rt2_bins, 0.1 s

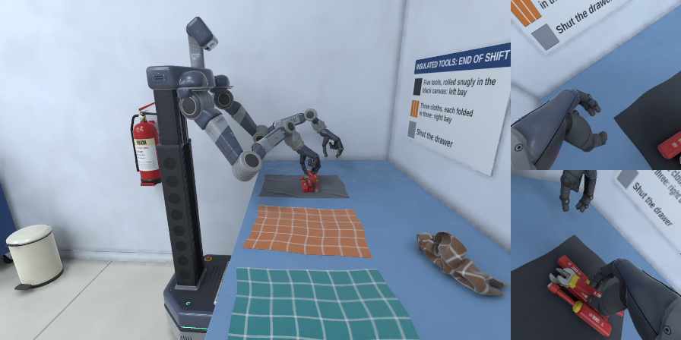R 523 -4 887, 0 0 -100, 99 16 0, 13, tips 16 33 124, 24 60 126, 6 61 125, -10 43 56, -22 42 51. L 652 179 923, -3 -20 -98, -99 14 0, 39, tips 15 -20 124, 24 -74 126, 6 -74 125, -10 -40 66, -22 -39 59. Base. Camera 420 -1226 1282, -12 95 -30, 99 11 -4

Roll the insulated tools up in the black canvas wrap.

0 128 131 126 128 128 121 255 128 128 128 128 128 128 128 128 128 128 128 128 128 128 128 128 128 128 128 128 128 150 128 128 128 128 128 128 128 128 128 128 128 128 128 128 128 128 128 128
